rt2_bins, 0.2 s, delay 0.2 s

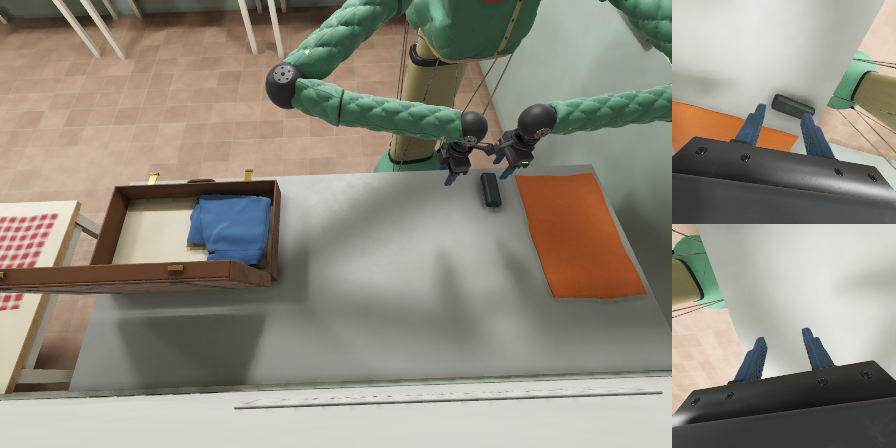R 575 -230 1052, -1 0 -100, 100 -3 -1, 50. L 581 -50 1052, 0 0 -100, -100 2 0, 50. Base. Camera 1098 -649 1894, -43 5 -90, 15 99 -2

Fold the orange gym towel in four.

0 128 128 128 128 128 128 139 128 128 128 128 128 128 140 127 146 129
